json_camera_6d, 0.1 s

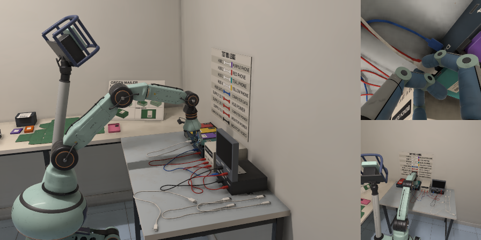R 70 131 1734, 8 94 33, 95 -17 25, 20, tips 0 28 100, 13 3 133, -13 3 133. Base. Camera 710, -2 -95 -30
{"arm": {"position": [0.070, 0.131, 1.734], "rotation": [-0.290, -0.290, 0.912, 0.953, -0.171, 0.249], "gripper": 0.020, "thumb": [0.000, 0.028, 0.100], "index": [0.013, 0.003, 0.133], "middle": [-0.013, 0.003, 0.133]}, "base": [0.000, 0.000, 0.000]}

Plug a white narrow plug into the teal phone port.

{"arm": {"position": [0.075, 0.130, 1.735], "rotation": [-0.291, -0.289, 0.912, 0.953, -0.173, 0.249], "gripper": 0.005, "thumb": [0.000, 0.028, 0.100], "index": [0.001, 0.002, 0.127], "middle": [-0.001, 0.001, 0.126]}, "base": [0.000, 0.000, 0.000]}
